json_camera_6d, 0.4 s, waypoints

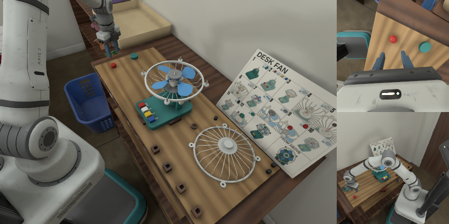R -283 -307 944, -3 63 77, 49 -67 56, 45. Base. Camera 674, 3 -63 -78
{"arm": {"position": [-0.283, -0.307, 0.944], "rotation": [-0.872, -0.397, 0.288, 0.489, -0.667, 0.562], "gripper": 0.045}, "base": [0.000, 0.000, 0.000]}

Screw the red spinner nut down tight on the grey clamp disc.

{"arm": {"position": [-0.303, -0.282, 0.997], "rotation": [-0.872, -0.399, 0.284, 0.489, -0.669, 0.560], "gripper": 0.045}, "base": [0.000, 0.000, -0.001]}
